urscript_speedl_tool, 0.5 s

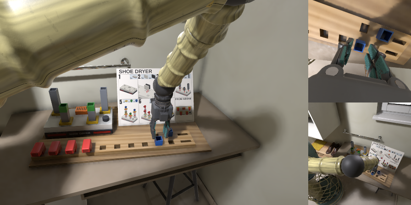R 57 535 651, -1 100 0, 98 0 18, 44. Camera 633, 3 51 86, 100 -6 0

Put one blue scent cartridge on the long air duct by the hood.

speedl(in_tool([-0.002, 0.003, 0.014, 0.00, 0.00, 0.00]), a=5)
rq_move(154)
